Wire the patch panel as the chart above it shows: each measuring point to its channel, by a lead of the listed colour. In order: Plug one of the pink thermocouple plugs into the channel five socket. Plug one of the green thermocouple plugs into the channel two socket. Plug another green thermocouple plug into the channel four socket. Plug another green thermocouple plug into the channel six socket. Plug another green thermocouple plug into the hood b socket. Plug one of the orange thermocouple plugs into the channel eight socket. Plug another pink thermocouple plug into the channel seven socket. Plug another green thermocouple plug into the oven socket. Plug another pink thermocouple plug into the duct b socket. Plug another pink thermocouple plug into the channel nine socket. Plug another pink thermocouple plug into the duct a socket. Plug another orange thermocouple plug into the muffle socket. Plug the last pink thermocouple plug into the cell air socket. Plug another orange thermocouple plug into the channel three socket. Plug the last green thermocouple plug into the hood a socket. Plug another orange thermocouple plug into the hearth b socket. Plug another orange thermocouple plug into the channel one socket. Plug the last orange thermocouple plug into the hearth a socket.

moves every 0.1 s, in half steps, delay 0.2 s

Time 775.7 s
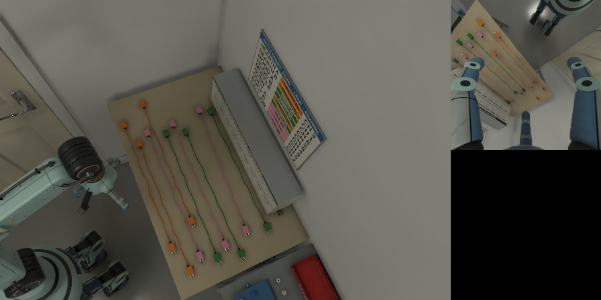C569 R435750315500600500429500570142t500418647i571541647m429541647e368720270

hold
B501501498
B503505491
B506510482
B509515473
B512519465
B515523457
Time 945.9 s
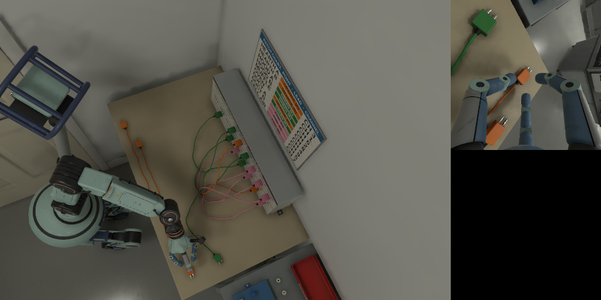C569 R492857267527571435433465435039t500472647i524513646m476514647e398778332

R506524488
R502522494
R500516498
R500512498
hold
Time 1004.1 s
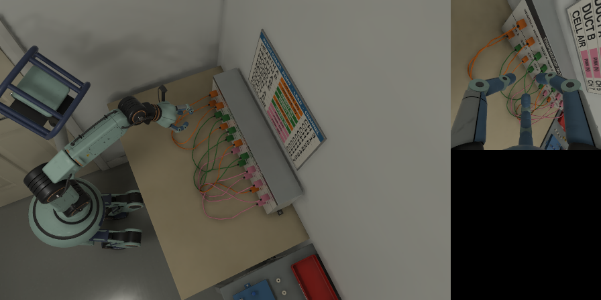C569 R486803399564571529568465436040t500472647i524514646m476514647e382775325

done
